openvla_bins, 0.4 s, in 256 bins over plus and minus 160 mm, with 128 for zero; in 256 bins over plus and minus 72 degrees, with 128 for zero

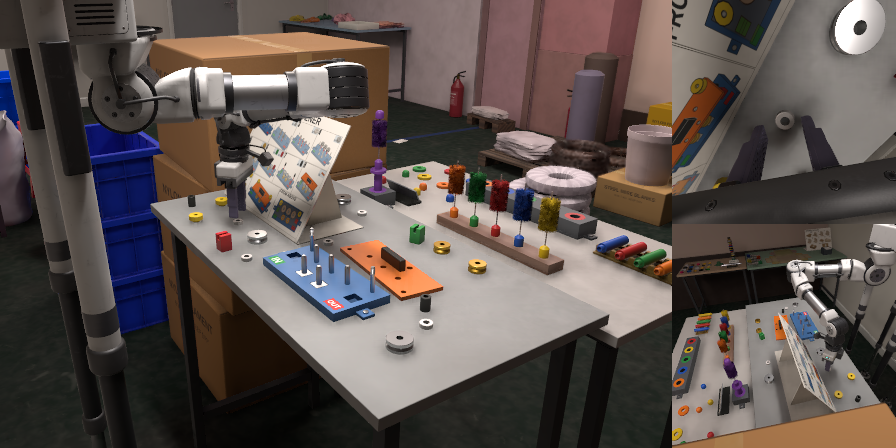R -230 -35 1442, -1 93 38, -22 37 -90, 39. Base. Camera 550, 0 -93 -38

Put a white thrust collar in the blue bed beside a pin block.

128 134 130 128 128 128 90 128 128 128
